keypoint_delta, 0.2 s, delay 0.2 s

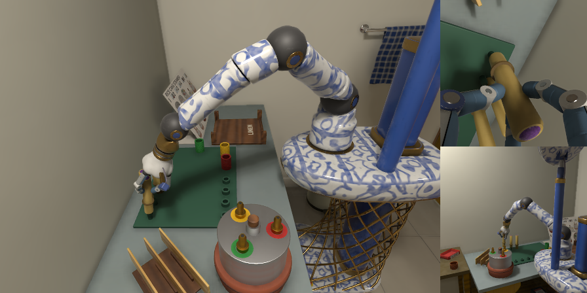R -254 519 594, -49 87 8, -86 -49 13, 25, tips 0 -19 145, 18 9 146, -18 10 146. Camera 692, -3 54 84, 100 5 0

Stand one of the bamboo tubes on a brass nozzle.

R564450460493495485516511467t500510496i482493491m517493491
